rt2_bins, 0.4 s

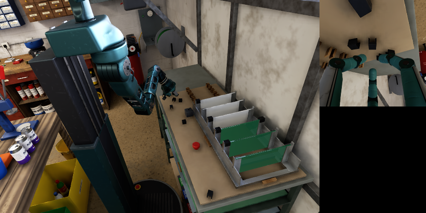R 278 474 80, 22 53 -82, -64 71 28, 32, tips 0 -25 152, 21 12 152, -21 12 152. Base. Camera 307 -666 766, -10 82 -57, 99 3 -14

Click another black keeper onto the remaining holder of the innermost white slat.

0 128 128 104 128 128 128 200 128 128 128 128 128 128 128 128 128 128 128 128
